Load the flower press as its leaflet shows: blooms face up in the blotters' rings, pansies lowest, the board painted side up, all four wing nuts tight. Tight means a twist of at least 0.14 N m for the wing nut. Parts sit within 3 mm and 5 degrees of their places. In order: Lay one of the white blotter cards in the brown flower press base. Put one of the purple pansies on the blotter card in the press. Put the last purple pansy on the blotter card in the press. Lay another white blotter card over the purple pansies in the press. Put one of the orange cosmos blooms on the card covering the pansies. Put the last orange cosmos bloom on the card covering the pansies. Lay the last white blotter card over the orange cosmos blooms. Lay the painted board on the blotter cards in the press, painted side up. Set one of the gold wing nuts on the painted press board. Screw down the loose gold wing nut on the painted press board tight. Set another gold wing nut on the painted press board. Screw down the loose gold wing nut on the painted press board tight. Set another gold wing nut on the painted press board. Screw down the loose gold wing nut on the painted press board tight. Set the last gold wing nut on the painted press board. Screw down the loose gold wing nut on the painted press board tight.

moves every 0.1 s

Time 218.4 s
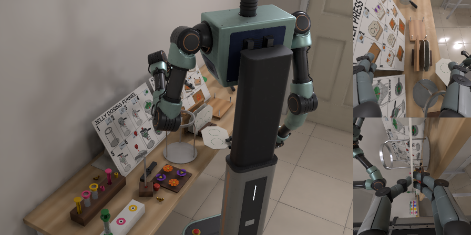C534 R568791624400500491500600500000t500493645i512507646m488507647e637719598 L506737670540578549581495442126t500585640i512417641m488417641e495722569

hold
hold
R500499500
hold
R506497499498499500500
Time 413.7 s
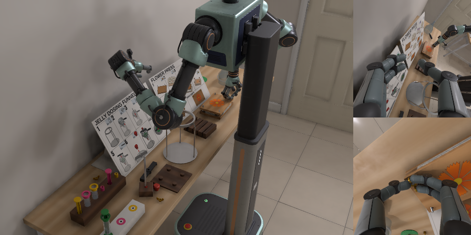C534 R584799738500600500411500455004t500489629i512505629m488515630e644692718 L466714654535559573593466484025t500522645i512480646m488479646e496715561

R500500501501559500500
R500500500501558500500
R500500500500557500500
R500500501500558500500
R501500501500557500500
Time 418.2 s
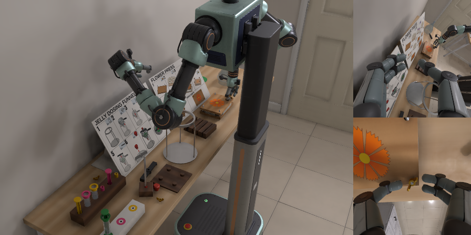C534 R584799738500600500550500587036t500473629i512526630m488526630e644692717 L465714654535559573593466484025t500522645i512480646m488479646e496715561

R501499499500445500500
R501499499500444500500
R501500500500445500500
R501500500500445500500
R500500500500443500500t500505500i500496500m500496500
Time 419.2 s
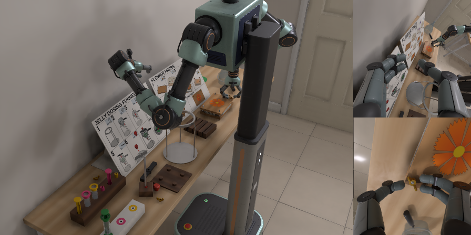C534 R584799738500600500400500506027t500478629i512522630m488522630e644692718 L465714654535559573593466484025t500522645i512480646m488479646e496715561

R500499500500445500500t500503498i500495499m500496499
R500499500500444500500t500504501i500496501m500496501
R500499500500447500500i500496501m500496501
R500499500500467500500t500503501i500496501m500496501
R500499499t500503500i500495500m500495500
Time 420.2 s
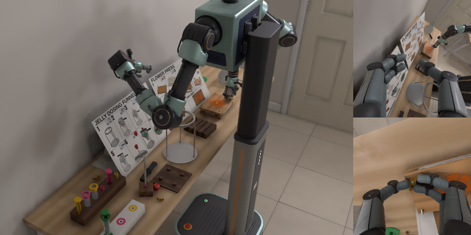C534 R584799739500600500433500425008t500487630i512516631m488509631e644692718 L465714654535559573593466484025t500522645i512480646m488479646e496715561

Rt500504500m500495500
Rt500500499i500498499m500499499
Rt500503497i500495498m500498498
Rt500506495i500493497m500496496
R501500499500503500500m500495497
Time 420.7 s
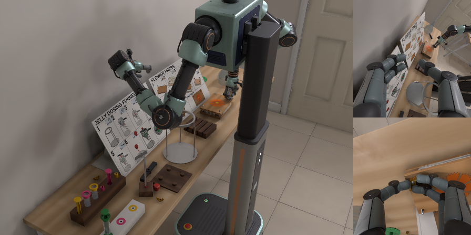C534 R584799739500600500433500426004t500489628i512514630m488506629e644692718 L465714654535559573593466484025t500522645i512480646m488479646e496715561

R501500499500522500500t500507496i500493497m500495498
R501499499500543500500
R501499499500554500500t500508496m500494498
R501500498500556500500t500509495i500494497m500493497
R501500498500556500500
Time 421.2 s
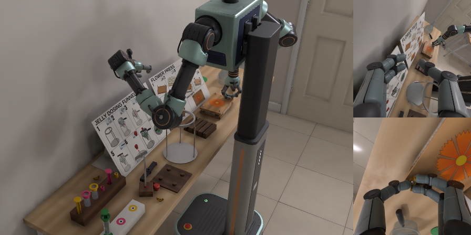C534 R584799738500600500400500498003t500489629i512513630m488506630e644692718 L465714654535559573593466484025t500522645i512480646m488479646e496715561

R500500498500556500500i500493497
R500500499500556500500
R499500499500556501500
R499500499500555501500
R499500499500555500500
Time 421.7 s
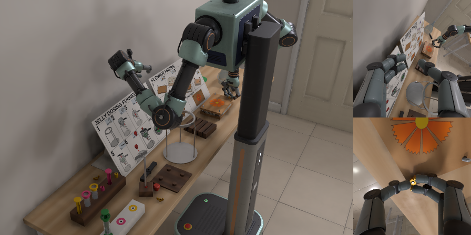C534 R584799738500600500437500578003t500489629i512512630m488506630e644692718 L465714654535559573593466484025t500522645i512480646m488479646e496715561

R499500500500556500500
R499500500501557500500
R499500500501556500500
R499500501501557501500
R499500501500556501500
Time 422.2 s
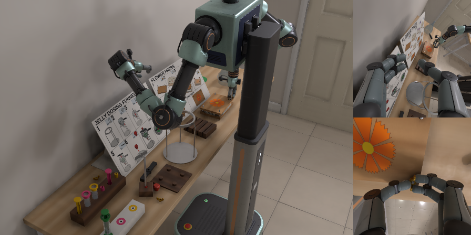C534 R584799738500600500543500590003t500489629i512512630m488506630e644692717 L465714654535559573593466484025t500522645i512480646m488479646e496715561

R499500501500556500500
R499500502500557500500
R500500502501557500500
R500500502501556500500
R501500501500551499500t500507496i500495497m500495497
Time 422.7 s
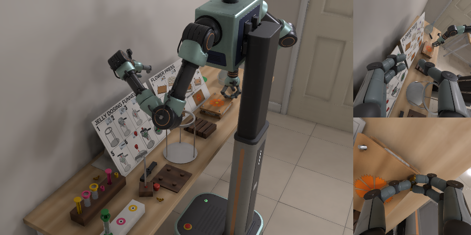C534 R583799738500600500599500512003t500489629i512512630m488506630e644692717 L465714654535559573593466484025t500522645i512480646m488479646e496715561

R501500501500533500500t500502499i500498499m500498499
R501500501500514500500t500499500i500501500m500501500
Rt500498500i500502500m500502500
Rt500496500i500504500m500504500
R501500500t500496500i500504500m500504500
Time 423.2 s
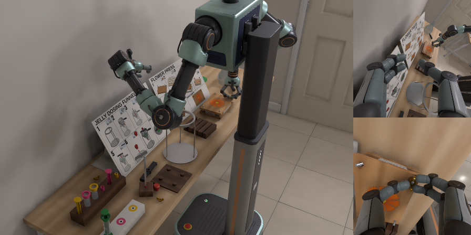C534 R584799738500600500600500491009t500486629i512515630m488509630e643692718 L465714654535559573593466484025t500522645i512480646m488479646e496715561

Ri500502500
Ri500499500m500505500
Rm500505500
hold
hold
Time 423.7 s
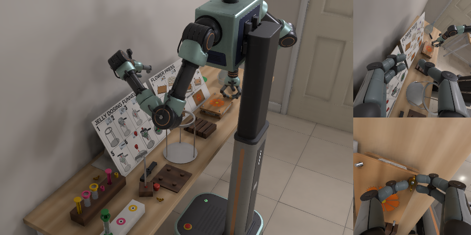C534 R584799738500600500600500491014t500484629i512515630m488515630e643692718 L465714654535559573593466484025t500522645i512480646m488479646e496715561

hold
Rt500494500i500506500m500506500
hold
hold
hold
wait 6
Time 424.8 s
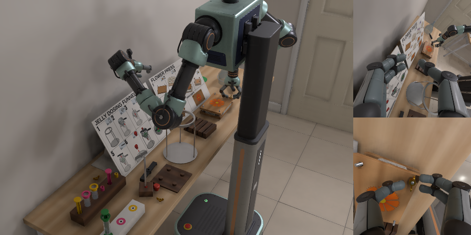C534 R584799738500600500600500491026t500478629i512521630m488521630e644692717 L465714654535559573593466484025t500522645i512480646m488479646e496715561

R500500499500477500500t500495500i500505500m500505500
R499501499500453500500
R500500499500444500500
R500500499500442500500m500502500
R501499499500441500500
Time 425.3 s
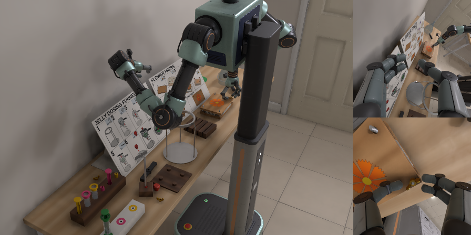C534 R583799738500600500585500552035t500474629i512525630m488525631e643693717 L465714654535559573593466484025t500522645i512480646m488479646e496715561

R501499500500443500500
R501499500500443501500
R501500500500442501500
R501500499500443500500
R501499499500443500500
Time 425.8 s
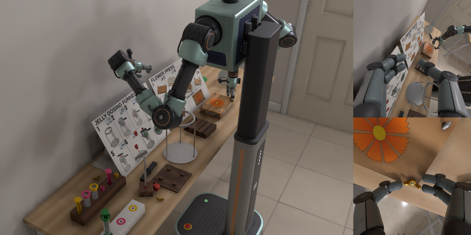C534 R584799738500600500488500599036t500473629i512526630m488526631e643693717 L465714654535559573593466484025t500522645i512480646m488479646e496715561

R500499499500442500500
R501499500500442500500
R501499500500442500500
R501499500500442500500
R500500500500443500500
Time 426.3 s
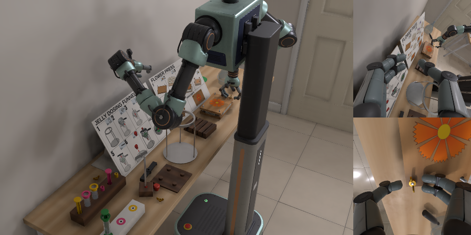C534 R584799738500600500408500539036t500473629i512526630m488526631e643693717 L465714654535559573593466484025t500522645i512480646m488479646e496715561

R500500500500442500500
R501499500500442500500
R500499500500442500500
R500499500500442500500
R500500500500442500500
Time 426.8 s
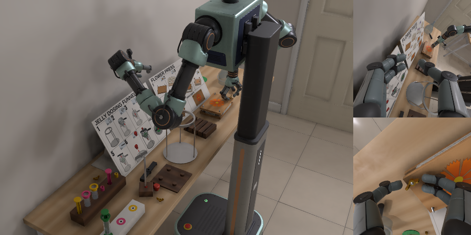C534 R584799739500600500414500448036t500473629i512526630m488526631e643693717 L465714654535559573593466484025t500522645i512480646m488479646e496715561

R500500500500442500500
R500499500500443500500t500505500i500496500m500496500
R500499499500443500500t500506500i500495500m500495500
R500499499500443500500i500495500m500495500
R500499499500442500500i500495500m500495500
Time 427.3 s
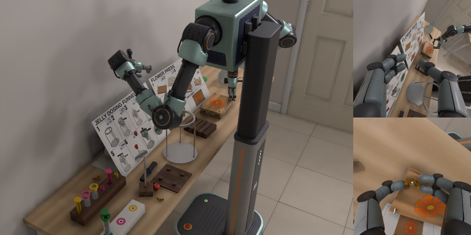C534 R584799739500600500513500401027t500478629i512522630m488522631e643693717 L465714654535559573593466484025t500522645i512480646m488479646e496715561

R500499500500442500500t500506500i500495500m500495500
R500500499500443500500t500502500i500495500m500501500
R500500499500447500500t500502500i500495500m500502500
R500499499500466500500t500502500i500495500m500502500
R500499500500487500500t500503500i500495500
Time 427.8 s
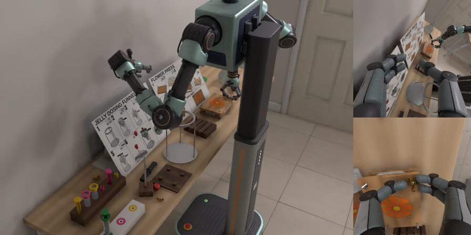C534 R583799738500600500587500450019t500482629i512515630m488521631e643693717 L465714654535559573593466484025t500522645i512480646m488479646e496715561

Rt500504500i500495500
Rt500504500i500495500
Ri500495500
Rt500503500i500499500
Rt500503500i500501500
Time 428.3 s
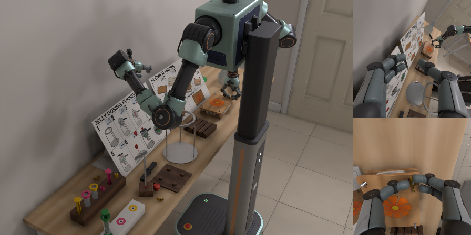C534 R583799739500600500587500451011t500487630i512509631m488521631e643693717 L465714654535559573593466484025t500522645i512480646m488479646e496715561

Rt500499500i500499500
Rt500502498i500495498m500496499
Rt500504497i500493497m500494498
Rt500504497m500495498
R501499499500503501500t500504497i500494497m500496498
R501499499500521500500t500504498m500498499
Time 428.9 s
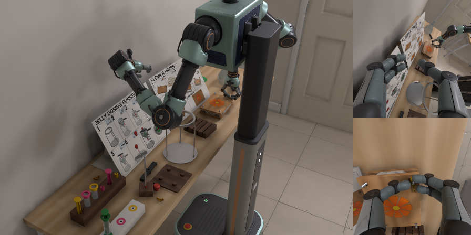C534 R583799739500600500585500447006t500488628i512507630m488515629e643693717 L465714654535559573593466484025t500522645i512480646m488479646e496715561

R501500499500541500500
R501500499500551500500t500505498m500498500
R501500499500554500500t500506497i500494497m500497499
R500500499500554500500t500507497i500493497m500496499
R500500499500555500500t500508496i500492496m500495498
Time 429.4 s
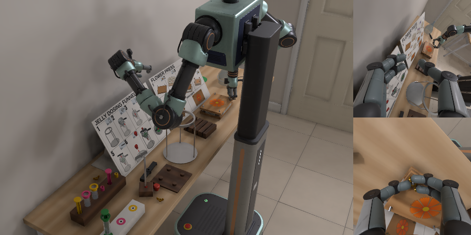C534 R584799739500600500508500400004t500489628i512506630m488514629e643693718 L465714654534559573593466484025t500522645i512480646m488479646e496715561

R500500498500554500500t500509494i500491495m500494497
R500500498500554500500t500511493i500490494
R500500498500554500500m500494497
R500500498500555500500
R500500498500553500500
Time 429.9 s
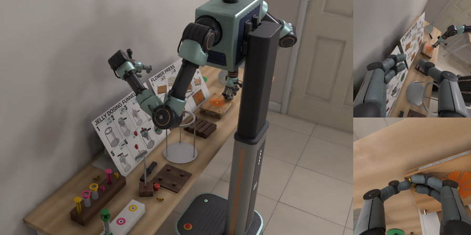C534 R584799739501600500422500438004t500489628i512506630m488514628e643693717 L465714654535559573593466484025t500522645i512480646m488479646e496715561

R499500498500555500500
R499500498500554501500
R499500499500555501500
R499500499500555500500
R499500499500554500500
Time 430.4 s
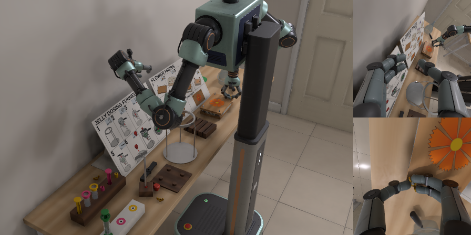C534 R584799738500600500402500521004t500489628i512506630m488514628e643693717 L465714654534559573593466484025t500522645i512480646m488479646e496715561

R499500499500554500500
R499500499500554500500
R499500499501553500500
R499500499501554500500
R499500500500553501500
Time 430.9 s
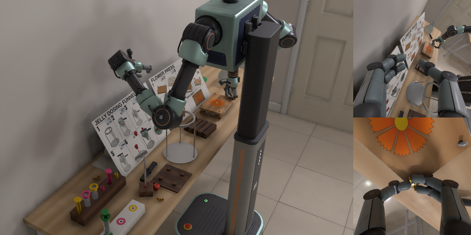C534 R584799738500600500472500596004t500489628i512506630m488514628e643693717 L465714654534559573593466484025t500522645i512480646m488479646e496715561

R499500500500554501500
R499500500500554500500
R500500500500554500500
R500500500500553500500
R500500500500552499500
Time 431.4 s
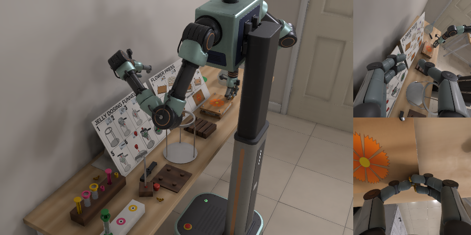C534 R583799738499600500556501583004t500489628i512506630m488514628e643693717 L465714654535559573593466484025t500522645i512480646m488479646e496715561

R500500500500545499500
R500500500501537500500t500509495i500491495
R501500500501527500500t500509494m500493496
R501500499500519500500t500510494m500491495
R501500499500511500500
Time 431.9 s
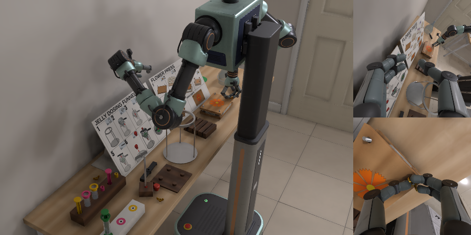C534 R583799738500600500594500535004t500490628i512505630m488516629e643693717 L465714654535559573593466484025t500522645i512480646m488479646e496715561

hold
hold
hold
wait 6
R501501499500505500500
R501501499500509500500
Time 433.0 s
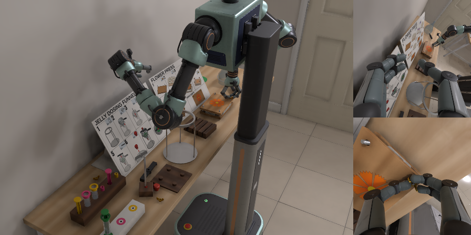C534 R583799738499600500595501530004t500490628i512505630m488516629e643693717 L465714654535559573593466484025t500522645i512480646m488479646e496715561

hold
hold
R501500499500502499500
Ri500493496m500489494
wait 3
Rt500505497i500496498m500494497
Rt500501500i500499500m500499500
Rt500498500i500502500m500501500
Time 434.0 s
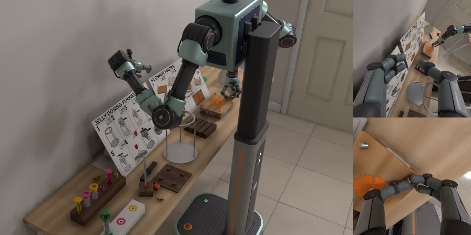C534 R583799738500600500597500526005t500489628i512505630m488517629e643693717 L465714654535559573593466484025t500522645i512480646m488479646e496715561

Rt500497500i500503500m500502500
Rt500496500i500505500m500503500
Rt500492501i500511500m500506500
Rt500494501i500514501m500507501
Ri500510501m500503501
Ri500504501m500499501
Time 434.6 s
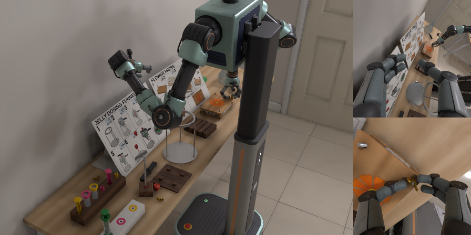C534 R583799738500600500597500525022t500481629i512517630m488524630e643693717 L465714654535559573593466484025t500522645i512480646m488479646e496715561

Rm500495500
Rm500495500
hold
hold
R501489500
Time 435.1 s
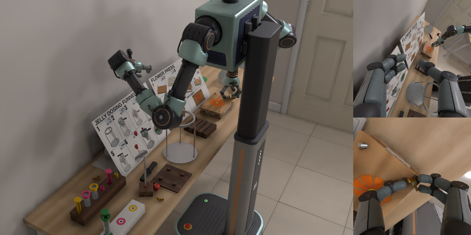C534 R583799738500600500597500525021t500481629i512519631m488519630e643693717 L465714654535559573593466484025t500522645i512480646m488479646e496715561

R500478502t500498500i500501500m500501500
R495473514501502501500
R489476529501505501500
R482485545501512501500
R477495555501519503500
